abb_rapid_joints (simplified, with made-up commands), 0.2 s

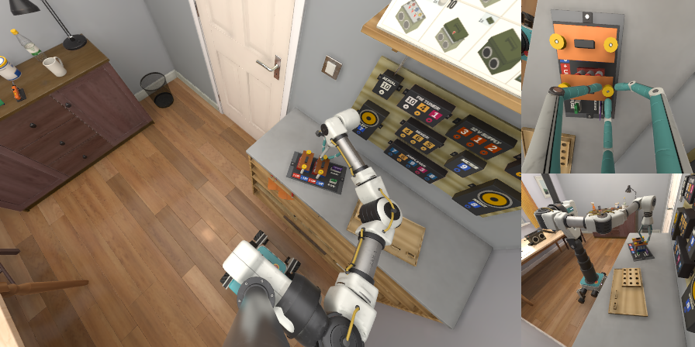R joints 81 0 -79 66 76 -95 71, 658 101 98, 0 0 -100, 99 -13 0, 29, tips 0 -21 199, 18 11 199, -18 10 200. Torso joints 363. Base. Camera 51 35 1045, 31 26 -92, 63 -77 0
MoveAbsJ [81.3,0.5,-79.4,65.9,75.7,-95.0,71.4], v10, fine, tool0;
g_MoveTo 29.1;
Set_thumb [0.0,-20.6,199.2];
Set_index [18.2,10.8,199.3];
Set_middle [-18.5,10.3,199.6];
Set_torso [362.9];
Set_base [0.0,0.0,0.0];

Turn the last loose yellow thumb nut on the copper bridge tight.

MoveAbsJ [80.8,0.6,-79.6,65.9,75.4,-94.5,70.8], v30, fine, tool0;
g_MoveTo 20.3;
Set_thumb [0.0,-16.6,199.2];
Set_index [14.2,7.8,199.3];
Set_middle [-13.5,8.3,199.6];
Set_base [-0.1,-0.1,0.0];
